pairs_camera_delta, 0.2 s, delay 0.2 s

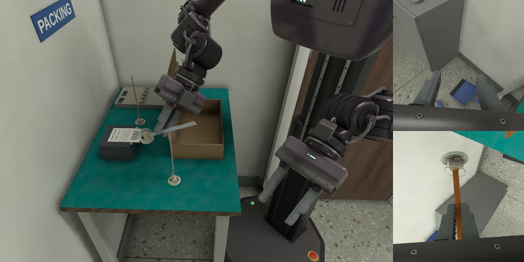R -84 -2 624, -48 86 14, 78 35 52, 8. L 147 137 470, -59 80 4, -63 -49 60, 50. Base. Camera 685, -1 -77 -64

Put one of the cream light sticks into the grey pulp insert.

R: position x=-57 y=-54 z=+45 rotation rx=+9.1 ry=-10.9 rz=-5.2 grip=-8 | L: position x=+0 y=+1 z=+0 | base forward=+0 left=+0 turn_left=+0.0
